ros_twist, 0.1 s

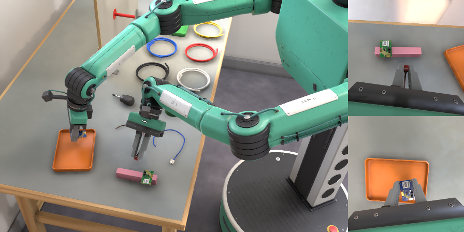R 842 -182 53, 23 -3 -97, -13 -99 0, 29. L 680 -30 46, 49 46 -74, 69 -73 0, 11. Camera 945 792 1070, -30 -64 -70, -92 40 3

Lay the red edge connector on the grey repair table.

right_twist: {linear: {x: 0.000, y: 0.000, z: 0.000}, angular: {x: 0.00, y: 0.00, z: 0.00}}
right_gripper: {position: 0.000}
left_twist: {linear: {x: -0.043, y: -0.035, z: -0.011}, angular: {x: 0.00, y: 0.00, z: 0.00}}
left_gripper: {position: 0.000}
